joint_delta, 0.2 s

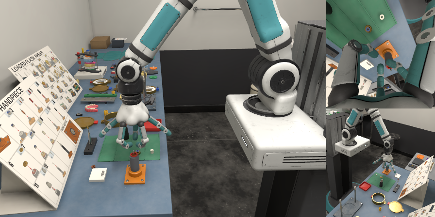R joints -2 17 125 2 38 -91, 482 18 90, 0 2 -100, -1 100 2, 28, tips 0 -22 132, 113 -36 129, 13 18 133, -13 18 132, -113 -36 129. Torso joints 695. Base. Camera 392 720 558, -1 -90 -44, -100 1 -1

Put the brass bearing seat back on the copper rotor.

R549542498481462465501t500499499i500500500m500501499r500501499l501500501 B500500500
